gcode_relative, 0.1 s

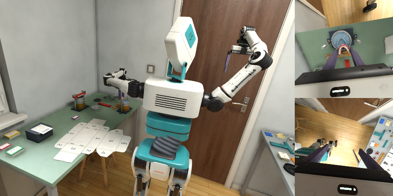R 331 -385 1358, 0 0 -100, 0 -100 0, 128. L 519 514 933, -1 0 -100, -99 12 1, 52. Base. Camera -908 -50 1566, 91 19 -38, 24 -97 9

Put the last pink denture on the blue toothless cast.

T2 G91 G1 X-0.1 Y-8.5 Z-1.8 A0.0 B0.0 C0.0 S45.9
